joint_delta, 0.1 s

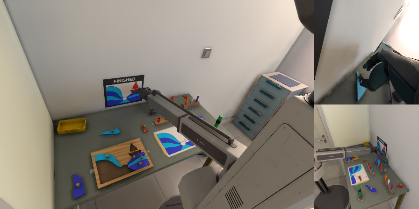R joints -23 78 299 -60 -71 105, 878 177 54, 33 -20 -92, 44 -83 34, 28, tips 15 25 122, 23 67 123, 6 69 123, -8 31 78, -18 32 70. Torso joints 640. Base. Camera -164 465 851, 75 -22 -62, -18 -97 14

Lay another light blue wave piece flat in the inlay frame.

R505491505497509506491t500505500i500495500m500495500r500500499l500500501 B500500500
